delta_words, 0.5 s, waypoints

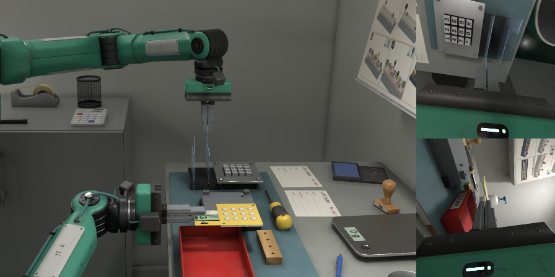R -5 485 1014, 100 0 9, 0 -100 0, 0. L 9 416 1369, 0 100 -1, -100 0 -8, 0. Base. Camera 559, 1 31 95, 100 -3 0

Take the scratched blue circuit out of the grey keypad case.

R right 0 tipaway 0 L down 10 near 2 tipaway 1 open 3 B500500500
